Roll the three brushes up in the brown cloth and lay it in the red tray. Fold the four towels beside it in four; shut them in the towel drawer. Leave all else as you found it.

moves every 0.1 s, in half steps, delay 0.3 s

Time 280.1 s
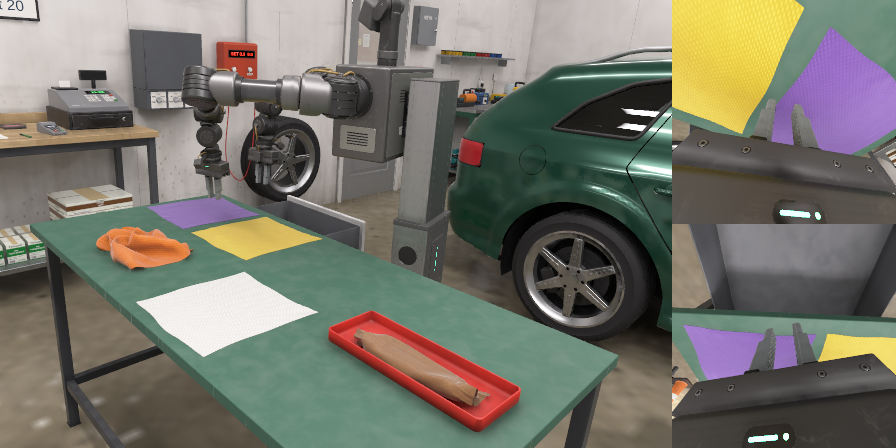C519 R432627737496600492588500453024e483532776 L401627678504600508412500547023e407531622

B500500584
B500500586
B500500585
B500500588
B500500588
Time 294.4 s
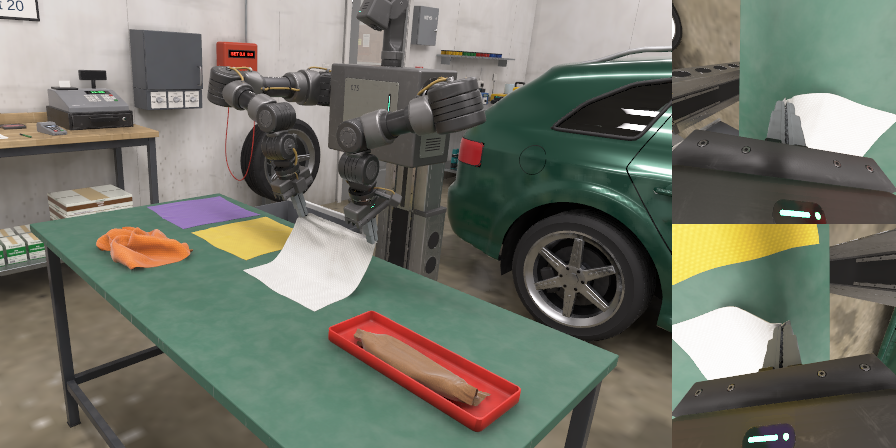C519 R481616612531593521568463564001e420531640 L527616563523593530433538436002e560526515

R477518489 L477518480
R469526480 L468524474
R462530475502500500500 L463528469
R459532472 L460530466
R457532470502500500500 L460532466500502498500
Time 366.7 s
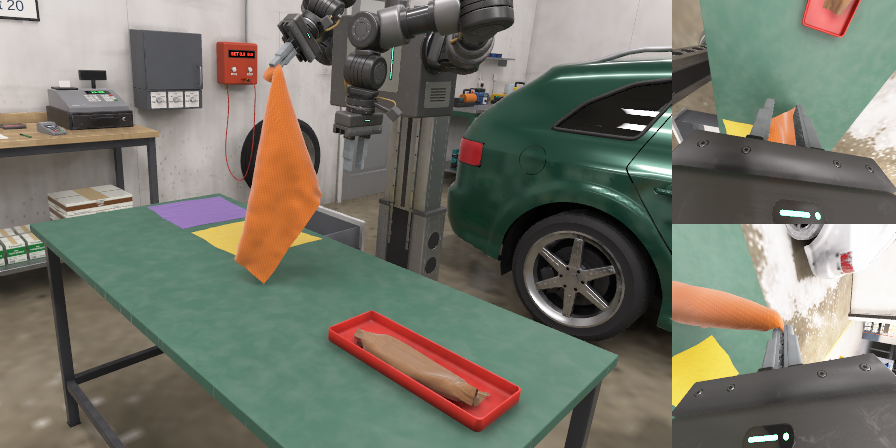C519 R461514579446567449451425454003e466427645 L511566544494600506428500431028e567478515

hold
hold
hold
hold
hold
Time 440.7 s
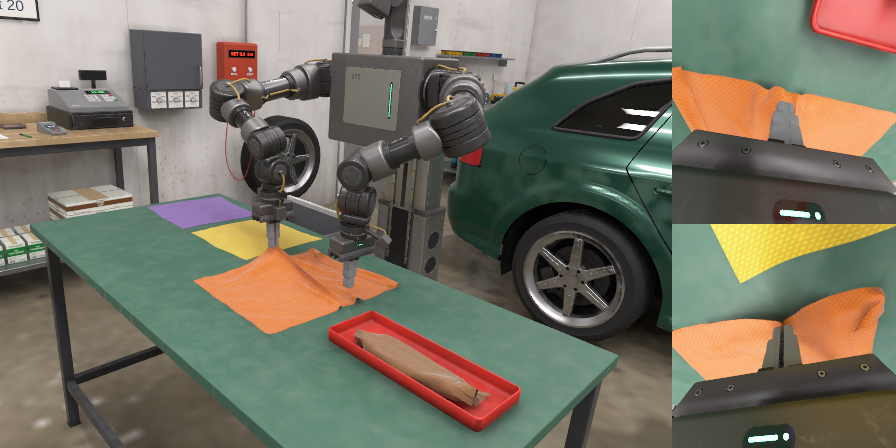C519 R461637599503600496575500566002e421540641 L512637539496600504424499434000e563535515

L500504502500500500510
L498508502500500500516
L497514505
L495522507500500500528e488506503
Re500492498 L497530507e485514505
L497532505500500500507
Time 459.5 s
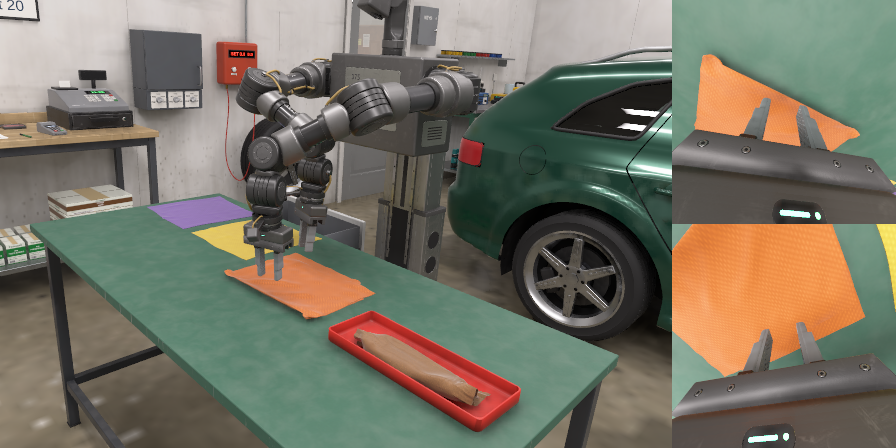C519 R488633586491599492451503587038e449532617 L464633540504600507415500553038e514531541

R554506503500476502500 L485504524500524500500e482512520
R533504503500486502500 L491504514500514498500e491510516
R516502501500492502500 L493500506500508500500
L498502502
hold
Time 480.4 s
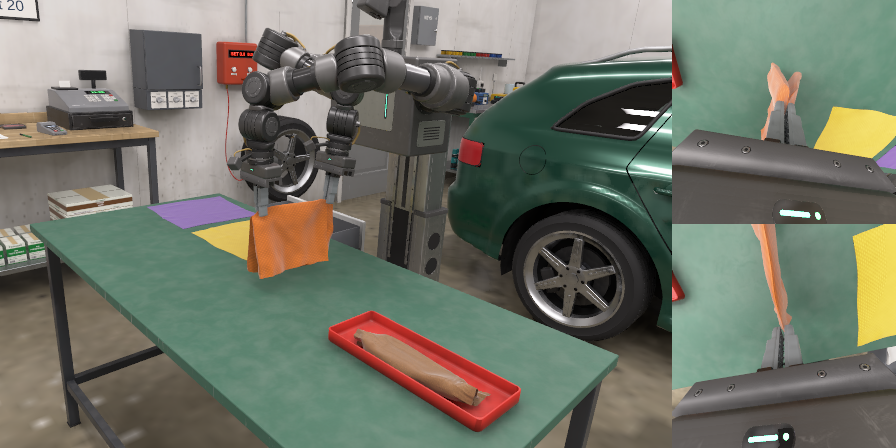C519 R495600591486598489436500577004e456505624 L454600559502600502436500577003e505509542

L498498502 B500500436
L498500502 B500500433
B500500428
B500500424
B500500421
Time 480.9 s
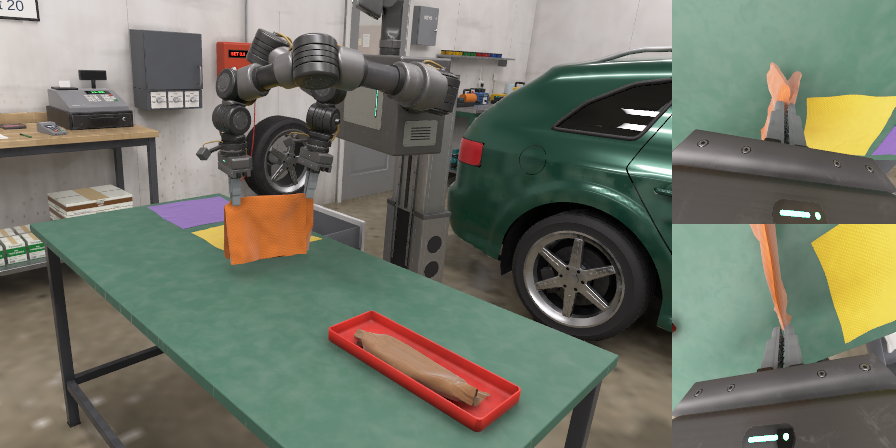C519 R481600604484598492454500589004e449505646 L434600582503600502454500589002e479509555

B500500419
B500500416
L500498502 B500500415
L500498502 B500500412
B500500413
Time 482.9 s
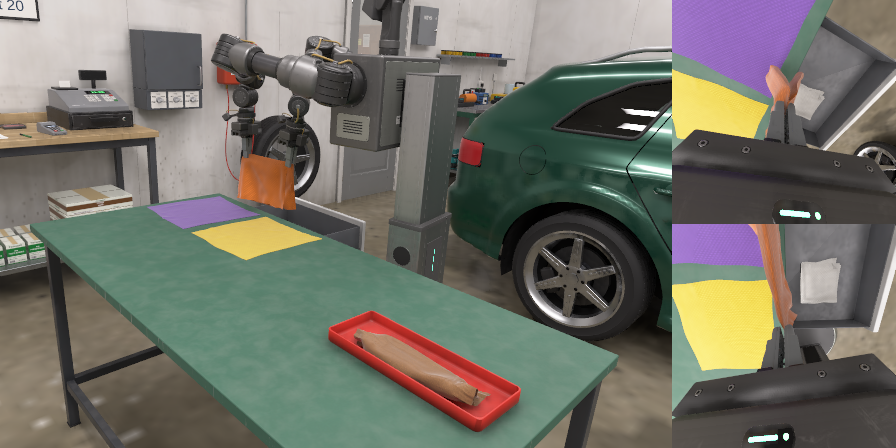C519 R464600703487598511561500579004e488505749 L424600737503600498561500579002e418509683

L499498496 B500500475
R500500498 B500500481
B500500488
R499500496 L500500498
hold
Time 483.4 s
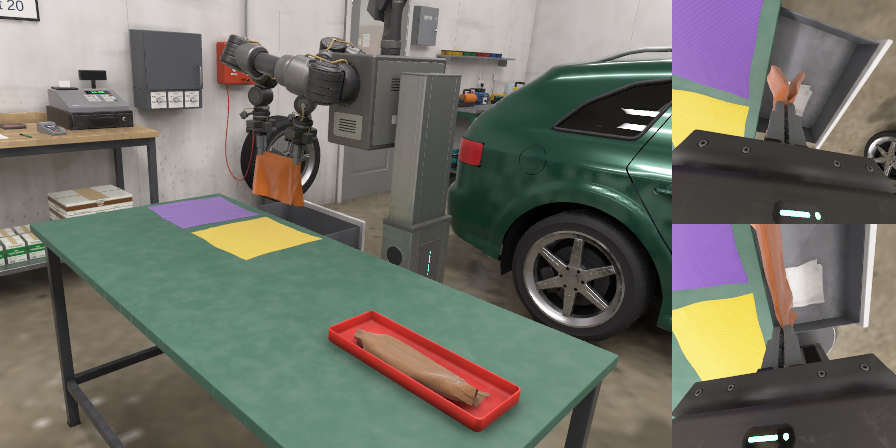C519 R469600714488598512571500571004e497505755 L433600751502600498571500571002e421509697

hold
R500498500
hold
hold
hold
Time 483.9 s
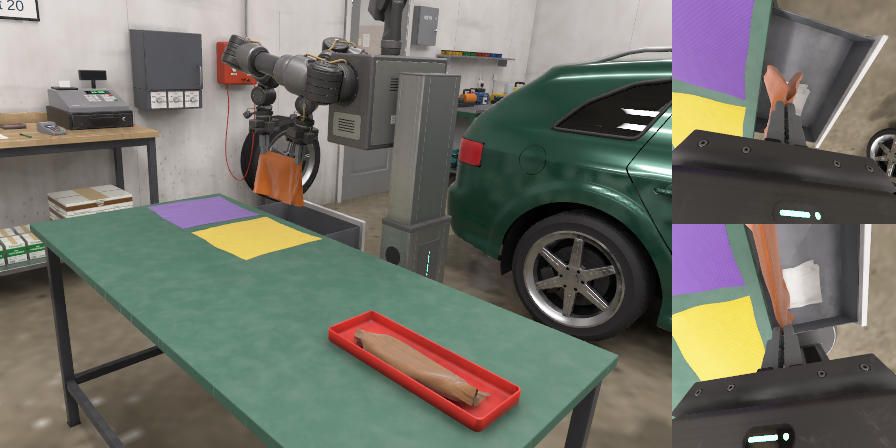C519 R470600714488598513572500570004e498505755 L434600753503600498572500570002e421509698

hold
hold
R500504500 L500504500
R500516500e500516500 L500516500e500516500
R500534500e500534500 L500534500e500534500
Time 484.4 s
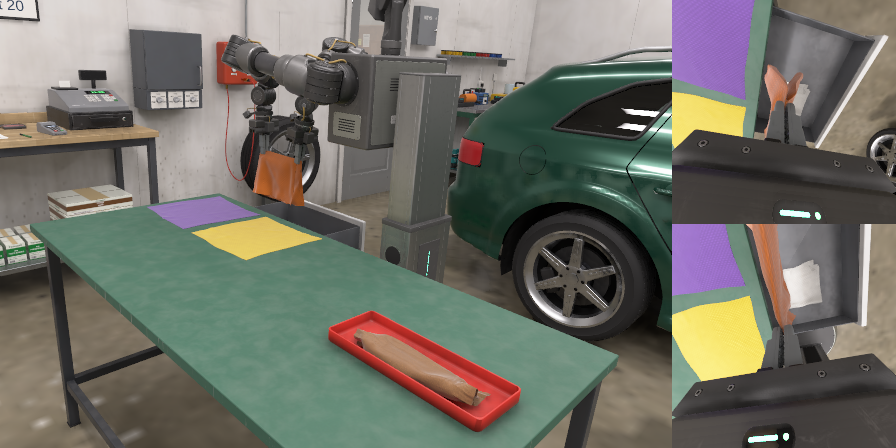C519 R470600714488598513572500570004e498505756 L434600753503600498571500570002e421509698

R500550500e500548500 L500550500e500548500
R500558500e498556500 L500558500e500556502
R500554500e498552500 L500554500e500552500
R502548500e500548500 L502548500e500548500
R500544500e500546500 L502544500e500546500
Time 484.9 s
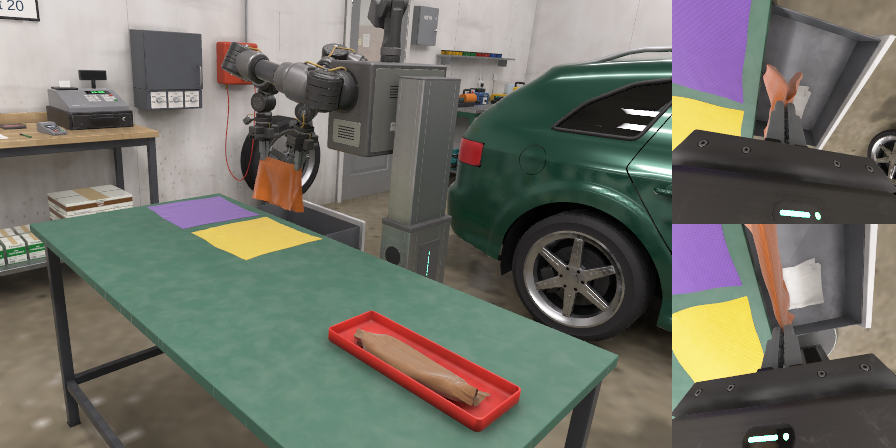C519 R470607714488598513572500570004e498510755 L434607753502600498571500570002e421514698

R502544500e500546500 L502544500e500546500
R500542500e500544500 L500542500e500544500
R500540500e500542500 L498542500e500542500
R500532500e502534500 L500532500e500534498
Re502520500 L500518500e500522498
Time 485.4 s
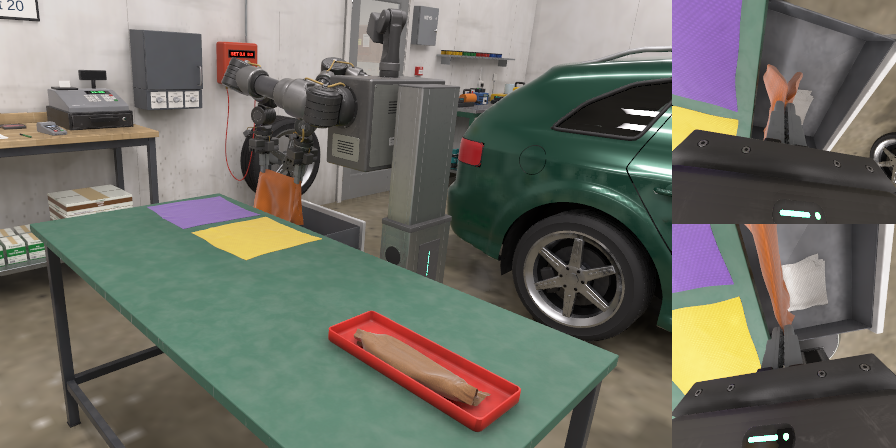C519 R470619714488598513572500570004e498523756 L435619753502600498571500570002e421526699

hold
hold
hold
hold
R500502500 L500500500
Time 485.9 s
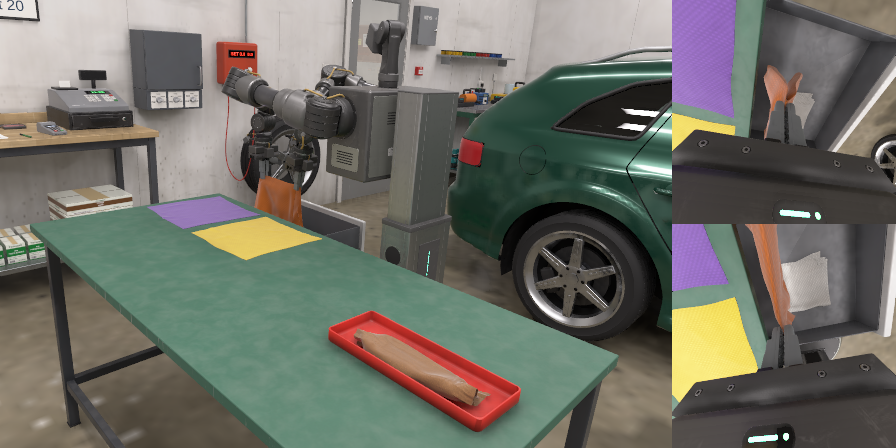C519 R470624714488598513572500570004e498529756 L434625753503600498571500570002e421533698

hold
hold
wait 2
R507502503500500498500 L507502505
R514504509501500496500e504488499 L514504509502500498500
R531508520503502493500e506478501 L530508518505500495500
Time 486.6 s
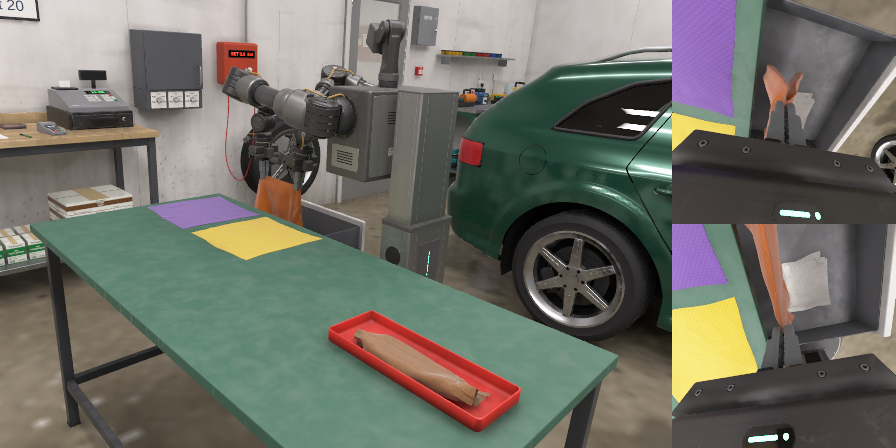C519 R470624714488598513572500570004e498529756 L434625753502600498571500570002e421533698

R543512528504502491500e508482509 L540512526507500492500
R552516534503502487500 L552514532509502492500
R557520537503502485500 L555518537510502492500
R560522540503502485500 L557520539510502490500
R559524538505502485500 L557524537510500490500
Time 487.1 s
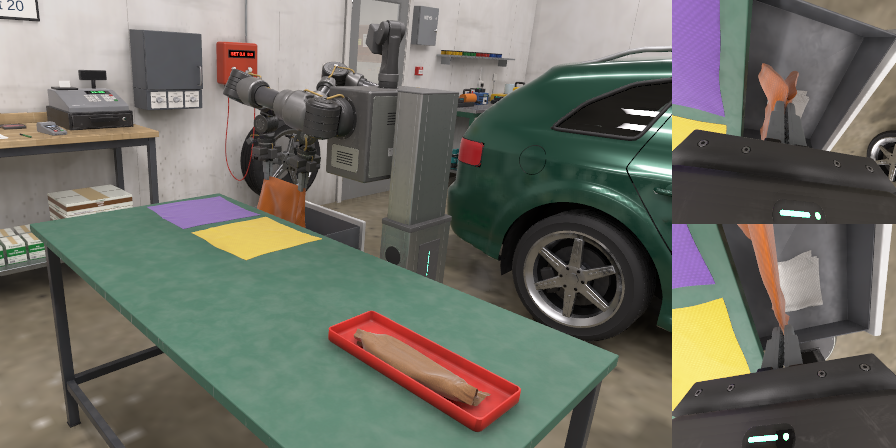C519 R476626718493599515572495569004e499527757 L440626756506600501571495570002e423536701

R557524537505502485500 L557522537510500490500
R559524536505502485500 L557524535510502490500
R559526536505502487500 L557524537510502490500
R561528538505502487500 L559528538510500490500
R561530538505500485500e506520517 L562530540510500490500
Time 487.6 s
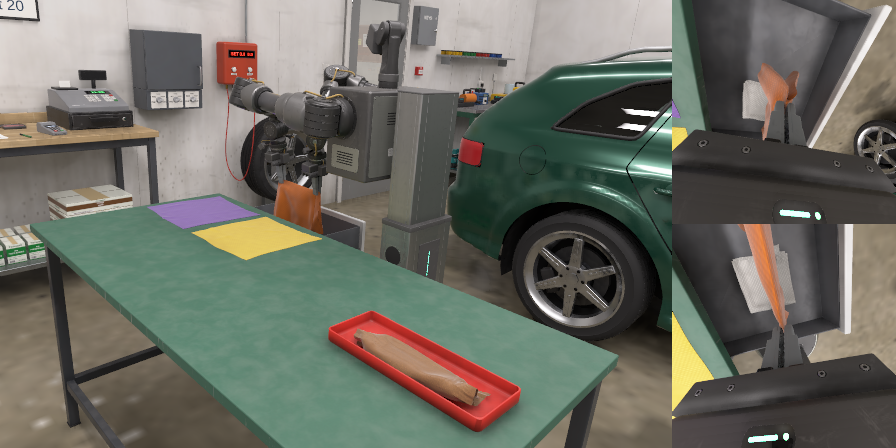C519 R489631727504598517572485568004e501530763 L453631764513599508571485568002e425542704

R559530536505502485500 L557532537510500492500
R552534534505502487500 L552534534510500492500
R546538533505502487500 L546538533510500490500
R535544527506500489500 L537544527509500492500
R525544521505500493500 L525544521505500495500
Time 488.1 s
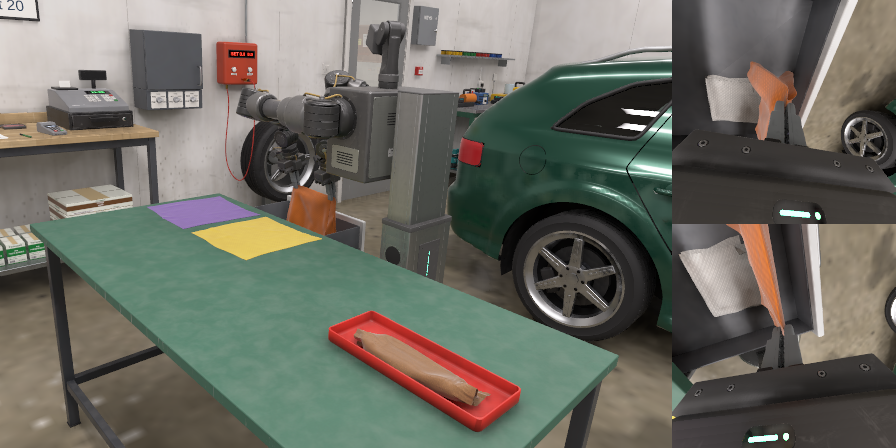C519 R503638736516596521570474566004e503535768 L467638773522596515570474566002e430550709

R515538513 L516536515503500497500
R508526507 L508526509e511514504
R500516500 L498516500e502506502
R494512493 L492514491e495504495
R484514483 L482514481
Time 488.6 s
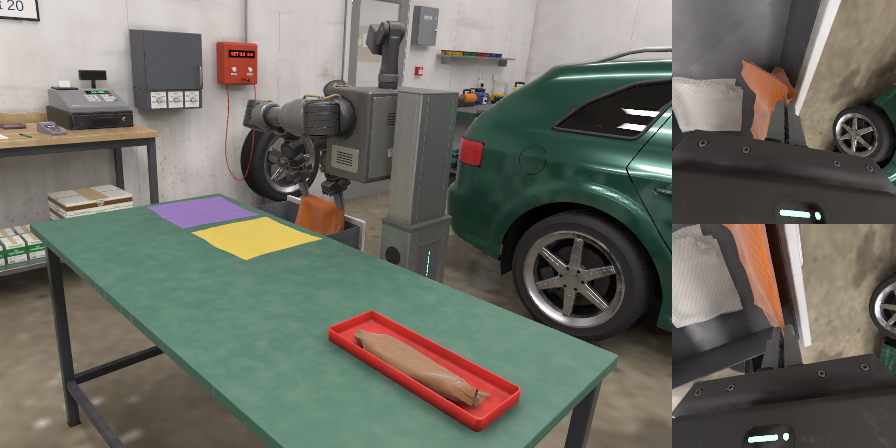C519 R511648742524594524568466565004e503545771 L475648780527594520569466565002e435560712

R472518473 L474518473
R464520465497500503500e485526477 L464520465497500503500
R459518460495500505500e489528480 L459520462495500505500
R458516458491500508500e492520483 L456518458491500508500
R459516460492500510500e492514481 L459516460492500510500
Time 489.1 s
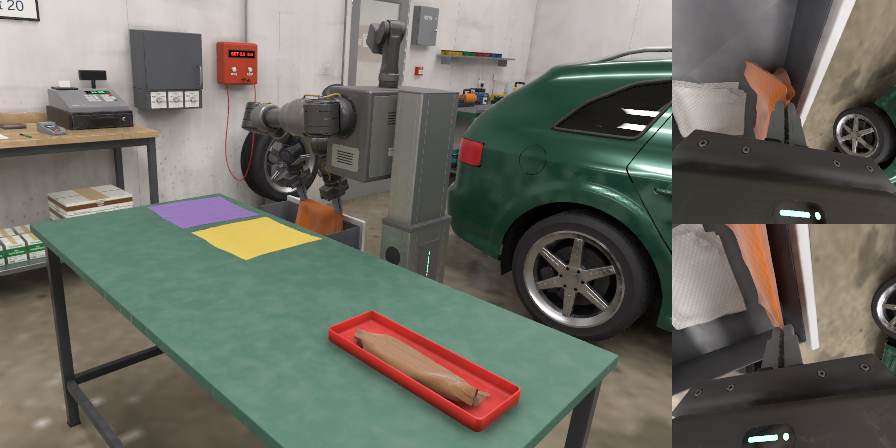C519 R508653739523594524568466565004e501549767 L472652777527594521568466565002e432562709

R459518460490500512500 L459516460490500510500
R459524460488500513500 L459522460488500513500
R461530461485500516500 L461528461485500516500
R461534463481500518500e512544518 L462534465481500518500
R464540467482500520500e521560530 L464540467480500521500
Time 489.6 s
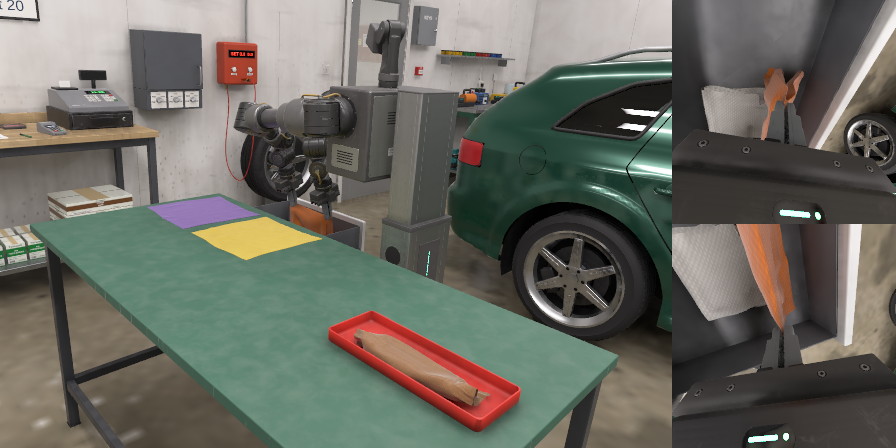C519 R498657729516597518570476567004e499554763 L462657767520597514570476567002e428561706

R467542468480500521500e528572535 L466542466480500521500
R467544468482502520500e527564529 L467542468482500520500
R467544468482502520500 L467544468482500520500
R466544466482500520500 L466544466482500520500
R469544470482500520500 L469544468483500518500
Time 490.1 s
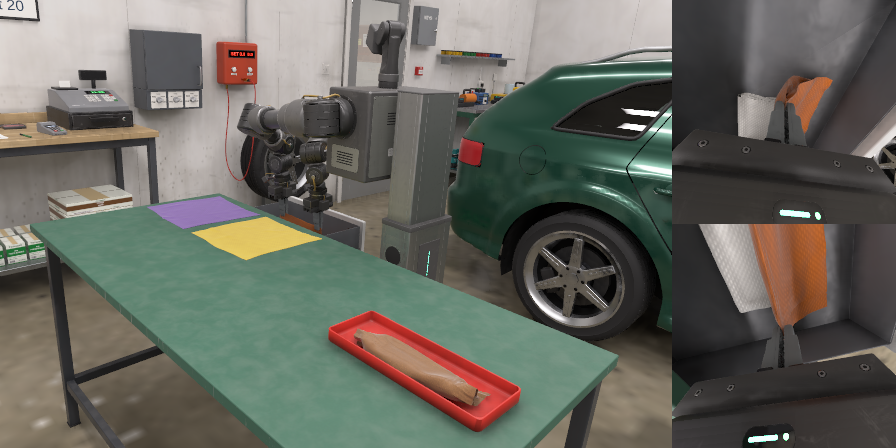C519 R489665721503600505572494569004e502565767 L453665759507600501573495569002e432563709

R469544470481500518500 L469544470483500518500
R471544471483500518500 L472546473483500518500
R474542473483500518500 L472544475483500518500e552550513
R478538476485500517500 L476538476485500517500
R483528485486500513500 L484528483488500513500
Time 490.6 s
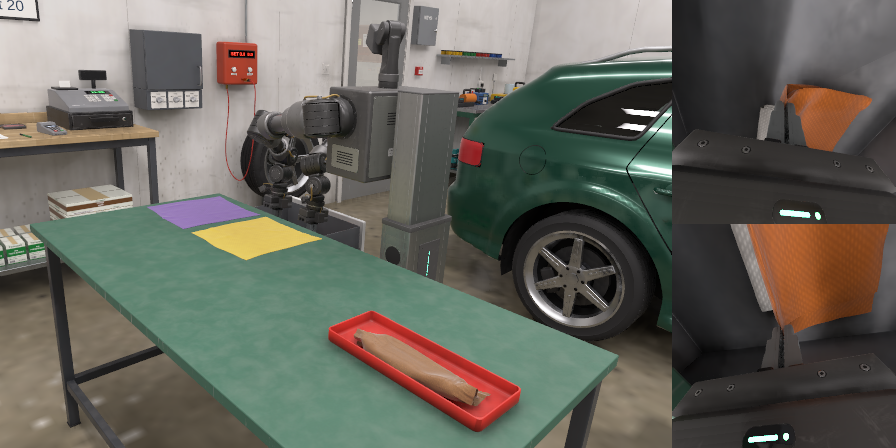C519 R481676714487599490572516568003e508577771 L445676751491599486572516568002e440570713

R490518490492500510500 L492518490492500510500
R495510497495500505500 L495508495
R499504496
hold
L500500500
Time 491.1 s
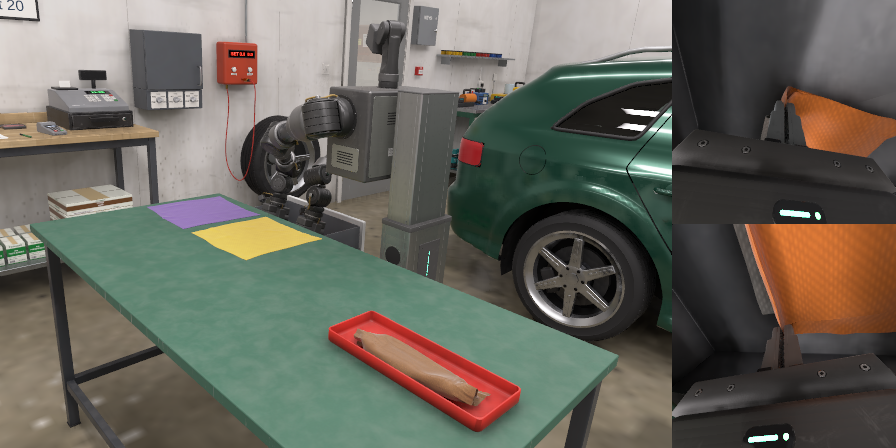C519 R476684709476595480569531565003e514587774 L440684747480595475569532565002e452580716

hold
hold
hold
R500500498500500500518 L498502498500500500520
R497502497
R497502497498500502500 L497502497498500502500
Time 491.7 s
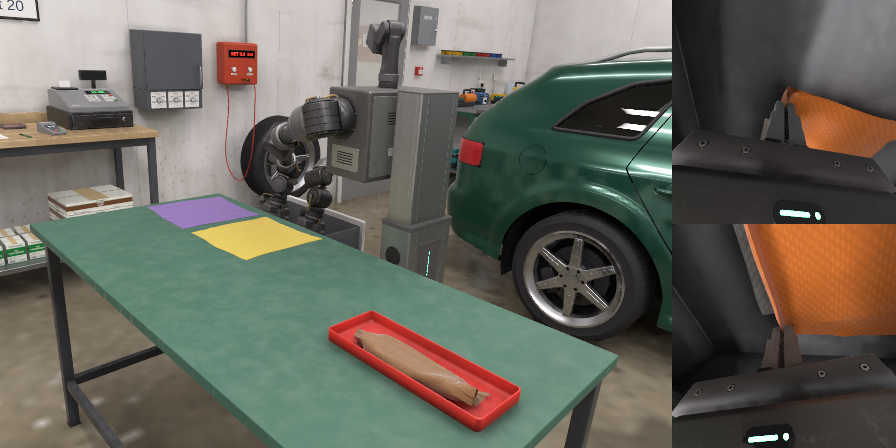C519 R476685709475595479569533565003e514588774 L440684746479594475568533565002e452581717

R495502495 L497502495
R495502495497500503500 L495502495497500503500
R492502491495500505500 L492502491495500505500
R487500488491500508500 L487500486491500508500
R484494485490500510500 L484492483490500510500
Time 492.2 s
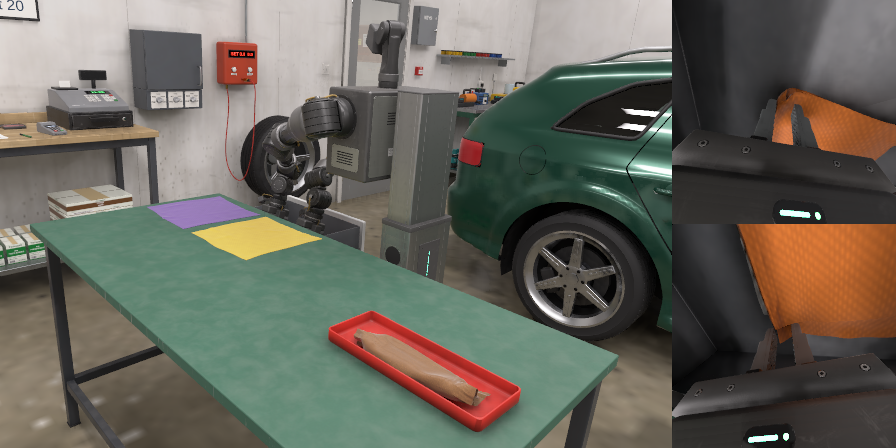C519 R475685708474594478568534565021e514588774 L439685746478594474568534565022e453581717

R490482490491500508500 L490478490491500508500
R497470497497500505503 L498468498497502503503
R503464503502500500500 L505464505502500500500
R508464509505500497503 L510464506503500497504
R511466512505500495500 L513466512505500495500
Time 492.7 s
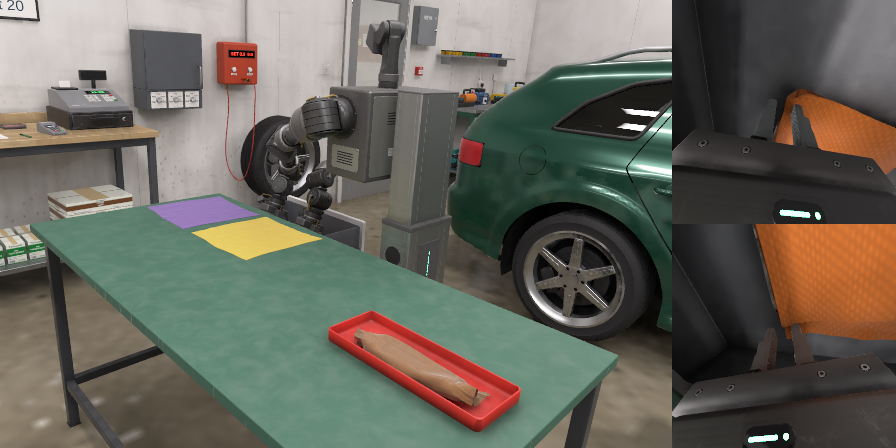C519 R473683705469591472566542562021e517590775 L437683743472591468566542563022e456582718

R515468513505500493500 L516470517507500492500
R516470515507500492500e482460502 L514476526510500490500
R516470515508500490500e478458494 L511480532512500487500
R516470515510500490503 L506486536512500487500
R514470515510500490500 L500490537512500487503
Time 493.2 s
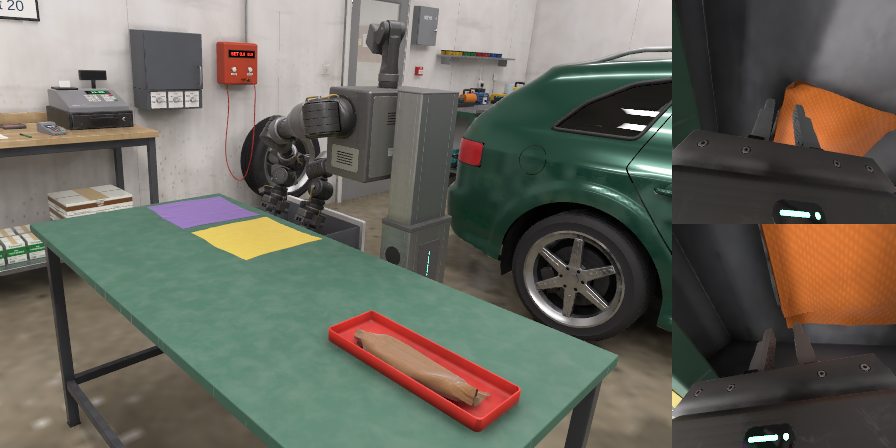C519 R475675708472593476567537564025e515583778 L440675746476593472568537564026e450574718

R516472519510500490500 L494494538510500490500
R516470519510500490500 L492494541510500490500
R516470519510500490500 L492496539509500492500
R516472519510500490500 L492496539509500492500
R516474519510500490500 L492498537507500492500
